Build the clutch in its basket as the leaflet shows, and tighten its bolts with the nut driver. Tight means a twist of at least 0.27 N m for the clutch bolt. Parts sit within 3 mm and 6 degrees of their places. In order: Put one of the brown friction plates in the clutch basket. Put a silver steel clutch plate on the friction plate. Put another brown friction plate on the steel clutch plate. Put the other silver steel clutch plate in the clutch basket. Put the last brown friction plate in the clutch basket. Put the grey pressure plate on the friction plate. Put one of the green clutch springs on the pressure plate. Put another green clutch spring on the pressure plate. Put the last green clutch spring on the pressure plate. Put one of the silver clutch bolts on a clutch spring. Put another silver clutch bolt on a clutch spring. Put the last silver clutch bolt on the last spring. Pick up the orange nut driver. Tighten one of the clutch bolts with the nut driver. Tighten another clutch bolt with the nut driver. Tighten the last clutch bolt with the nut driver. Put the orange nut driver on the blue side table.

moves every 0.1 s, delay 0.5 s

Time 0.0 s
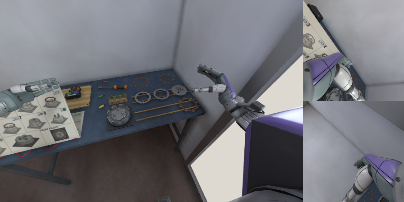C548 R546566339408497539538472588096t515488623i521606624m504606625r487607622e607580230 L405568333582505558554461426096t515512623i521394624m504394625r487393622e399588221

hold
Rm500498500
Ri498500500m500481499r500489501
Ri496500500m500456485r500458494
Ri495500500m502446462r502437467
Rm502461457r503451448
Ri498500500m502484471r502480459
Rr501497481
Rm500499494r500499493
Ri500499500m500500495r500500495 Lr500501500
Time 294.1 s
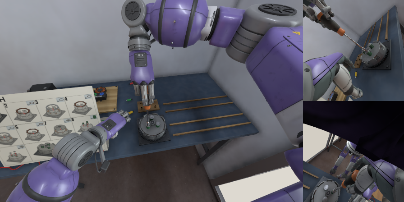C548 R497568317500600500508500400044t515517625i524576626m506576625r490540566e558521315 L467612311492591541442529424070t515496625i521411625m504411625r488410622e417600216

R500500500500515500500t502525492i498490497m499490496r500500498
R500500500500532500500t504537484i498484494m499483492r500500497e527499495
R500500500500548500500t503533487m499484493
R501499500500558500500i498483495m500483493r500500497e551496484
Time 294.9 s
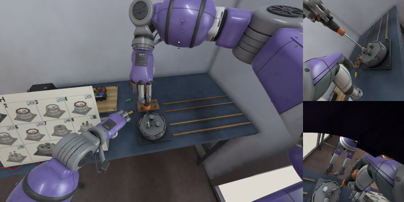C548 R497568317501600500472500404024t515528624i524567625m506568625r490540563e569521313 L467612311492591541442529424070t515496625i521411625m504411625r488410622e417600216

R500499500500548501500t501516495i499493498m500491497r500501497e519475481
R500499500500545501500t501513497i499494499m500493498
R500499499500543500500t501512497r500501498
R500500499500542500500t501516496i499493498m500491497
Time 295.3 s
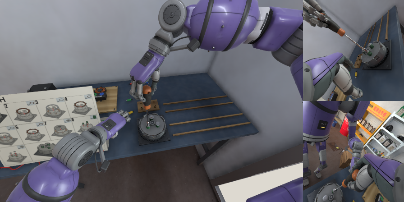C548 R497568318501600500410501456025t515528624i524566625m506568625r490540560e587518304 L467612311492591541442529424070t515496625i521411625m504411625r488410622e417600216

R500500499500545500500r500501499e490490503
R499500500500548500500
R499499501500551500500t502517495
R499499501500555500500t502518495i499493498
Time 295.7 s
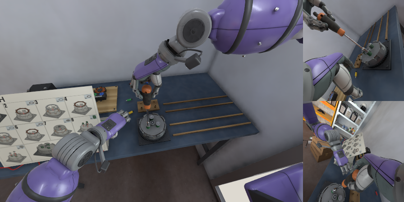C548 R497568317500600500403500522026t515527624i524567625m506568625r490542557e593509298 L467612311492591541442529424070t515496625i521411625m504411625r488410622e417600216

R499499501500558500500m500490497e444478516
R499499500501560500500t502519494i499492498
R499499500501559499500e439484510
R500500500500559499500
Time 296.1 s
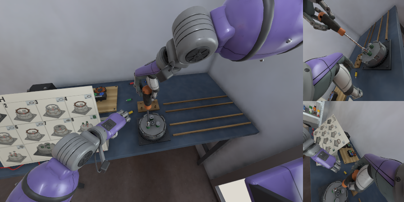C548 R497568317500600499436501577026t515527624i524566625m506568625r490543556e585504301 L467612311492591541442529424070t515496625i521411625m504411625r488410622e417600216

R500500500499560499500e448488500
R500500499499559499500t502517495m499490496e451482492
R500500499500553499500e458479487
R499500499500539499500
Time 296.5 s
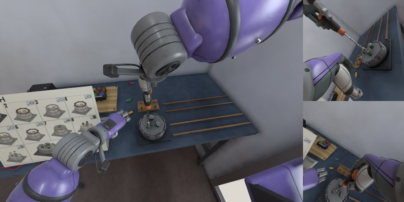C548 R497568318499600500511500599025t515527624i524566625m507568625r490543556e562497307 L467612311492591541442529424070t515496625i521411625m504411625r488410622e417600216

R500501500500522500500t502520494m499489496
R501501501500509500500i498491498
hold
Rm500489496
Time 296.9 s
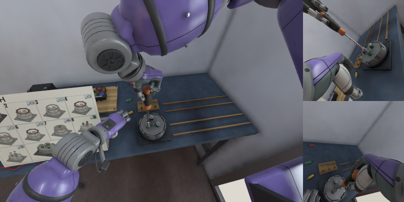C548 R497568318500600500581500559025t515527624i524566625m506568625r490543556e543491305 L467612311492591541442529424070t515496625i521411625m504411625r488410622e417600216

hold
hold
R500501500500499500500t502516496i499493498m500491497
R500501500500497500500t501507499i500497500m500496499
